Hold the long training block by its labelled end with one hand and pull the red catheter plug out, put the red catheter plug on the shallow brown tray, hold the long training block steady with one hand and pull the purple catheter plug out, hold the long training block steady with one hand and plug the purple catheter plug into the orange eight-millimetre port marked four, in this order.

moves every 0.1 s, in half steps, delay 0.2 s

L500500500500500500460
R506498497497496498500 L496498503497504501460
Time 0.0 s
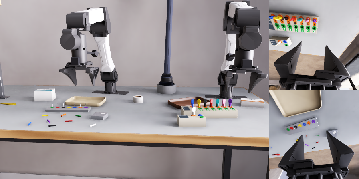C512 R447549499501600502597499478075 L591551468499600502598501479075

R518494492491490495500 L489496503494510506460
R535496487486482492500 L482494508492520507470
R554498482481472489500 L476494514490530510500
R577500477476460486500 L468492521486542513500
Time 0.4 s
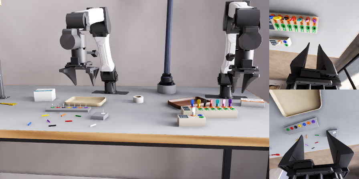C512 R448549499502600501598498479075 L591551468499600502598501478018

R597502469469450482500 L461492524483552514500
R612502464464442478500 L459496528481562514500
R623506461461438476500 L458498527480568516500
R625506457460434473500 L458500527480570516500
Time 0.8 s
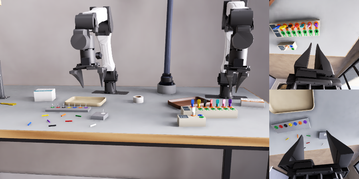C512 R458551497508600495600492495075 L587551472496600499592504462017

R627508454458432472500 L456500526479572518500
R625514453458432472500 L457500524479572518500
R625524453459432470500 L455500523480572516500
R626526455461432471500 L459500521481568517500
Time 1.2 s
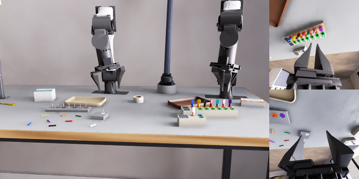C512 R475553494522597487595482526075 L582552477489599495577505436017

R627524456462432470500 L461500517482560515500
R629520453462430470500 L468500512486550513500
R631520449462430470500 L475498509487538511500
R633524450462430470500 L479498504491528509500
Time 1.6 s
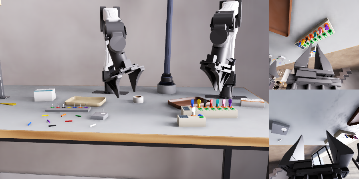C512 R493557490538591482580477556075 L577553482481598493555504416017

R637520448461430471500
R638512446457430469500
R639504447456430468500
R638502449456430468500
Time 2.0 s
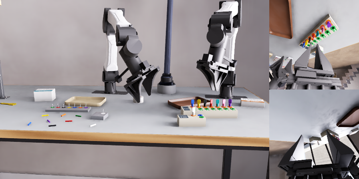C512 R510560486554583485555478580075 L575553482478597492545503410017

R634504456458432468500
R622506465464436471500
R607506473468444475500
R586504481475454479500
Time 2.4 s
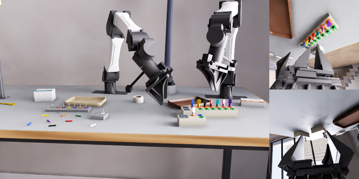C512 R528561481568573490526488596075 L575553482478597492544503410017

R565504490482464483500
R544504495488474489500
R530504496
hold
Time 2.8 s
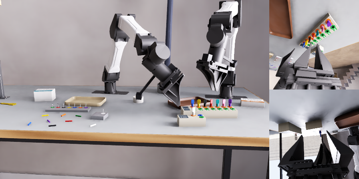C512 R539562479575566498505497600075 L575553482478597492544503410017

hold
R512506500 L494498503
R507512504503492506500 L496510503498502499500
R502516508506488517500 L499520502500498496500
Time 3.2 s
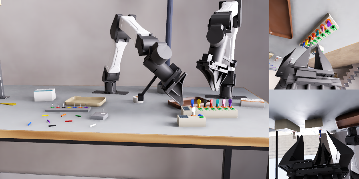C512 R541562479576565499502499600075 L575553482478597492543503410017

R506518510509482528500 L497528501501496494500
R507522516511476538500 L494534499
R510532524513476539500 L489538499503494495500
R510546531515480536500 L485540498
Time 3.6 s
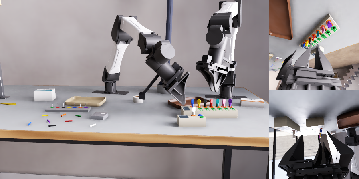C512 R543561477573568502498500600075 L575554482479597492544502410017

R506566538517488530500 L484536500502494497500
R504580534517496523500 L487528499
R503574523 L489522499
R505558512508502511500
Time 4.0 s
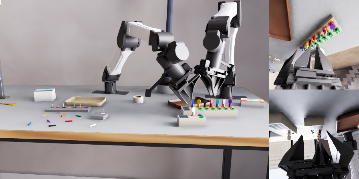C512 R547563479564576510489496599075 L574558482480598493545503411017

hold
hold
hold
hold
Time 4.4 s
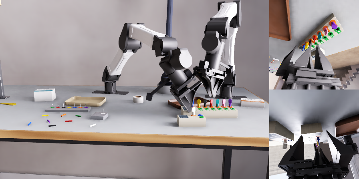C512 R547568481561578512489493599075 L573559482480598492546502411017

R501530503504500505460 L500516500502494497500
R500528504503500504460 L501522498501490498500
R499528506504500505460 L502528497501486498500
R498528508504498505490 L504536497501484498500
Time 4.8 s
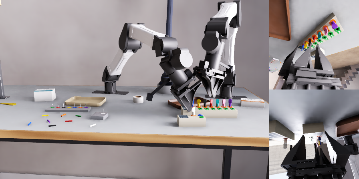C512 R547568479561578510490495599060 L573559482480598492547502412017

R498528508504498505490 L504544497501484498500
R500528509504498505490 L505550498
L507552499
L509554500
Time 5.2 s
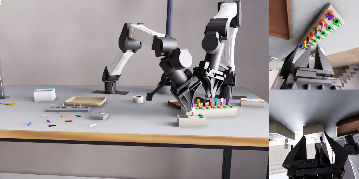C512 R547568480561578511491494599059 L572560481478597490550502413017

hold
hold
hold
hold
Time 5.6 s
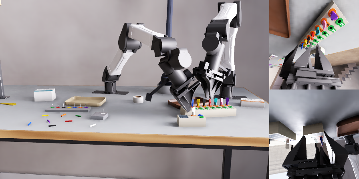C512 R547568479561578510491494599059 L570561481475596488551503414017

L514522512504492489500
L508498518502490492500
L510492526503482490500
L515490531502476488500
L514494528501474489500
L512504523500474491500
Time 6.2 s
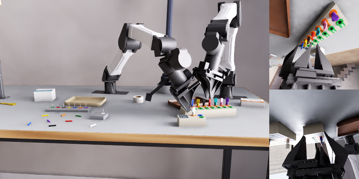C512 R547568479562578510491494599059 L570561481476596488553503415017

L513522518502478492500
L510536515505484491500
L506538510504490493500
L507538508
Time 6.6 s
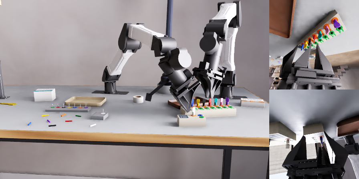C512 R547568479561578510491494599059 L572561484481597487561501421017

L507538508
L507538508
hold
hold
